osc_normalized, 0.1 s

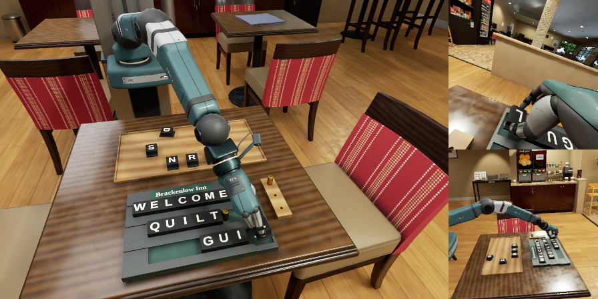R 854 199 817, 19 36 -91, 97 -23 11, 21, tips 15 22 124, 15 71 126, 7 44 64. Camera 1182 -1 1328, -74 25 -62, 32 95 1

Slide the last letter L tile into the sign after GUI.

[0.001, 0.001, -0.031, 0.027, -0.006, -0.014, 0.87, 0.000, 0.000, 0.000, 0.000, 0.000, 0.000, 0.000, 0.000, 0.000]
